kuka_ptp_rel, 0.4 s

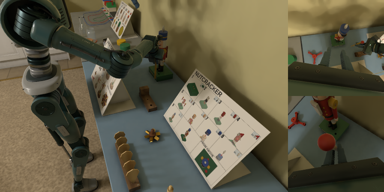R joints 60 25 -74 78 -116 51 -1, 588 -29 944, 37 45 -81, 77 -63 0, 11. L joints 101 51 -85 104 -97 75 34, 548 191 1210, 50 -19 -84, -36 -93 0, 28. Torso joints 502. Base. Camera 182 -949 1474, 27 74 -62, 94 -34 0

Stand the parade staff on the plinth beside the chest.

R: PTP_REL {A1 0.41, A2 -6.22, A3 -0.46, A4 -6.43, A5 -3.72, A6 -0.54, A7 4.88}
R: GRIP(0.0)
L: PTP_REL {A1 0.01, A2 -0.05, A3 -0.01, A4 -0.01, A5 -0.01, A6 0.02, A7 0.03}
